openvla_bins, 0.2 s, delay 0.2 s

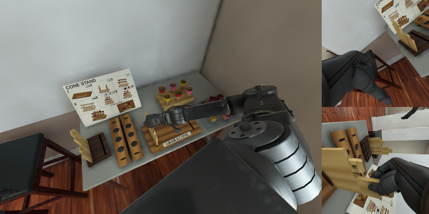R -60 80 678, -31 -1 95, -90 33 -29, 4, tips 13 30 105, 20 47 106, 5 47 105, -8 36 47, -18 35 43. L -472 322 398, 0 62 78, 57 64 -51, 81, tips 13 10 103, 18 -89 104, 3 -89 105, -11 -90 102, -24 -88 86. Base. Head -34 52. Camera 774, 0 -62 -78

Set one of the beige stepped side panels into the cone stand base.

128 128 128 128 128 128 0 128 128 128 128 128 128 128 128 128 128 128 128 128 128 128 128 128 128 128 128 128 255 128 128 128 128 128 128 128 128 128 128 128 128 128 128 128 128 128 128 128 128
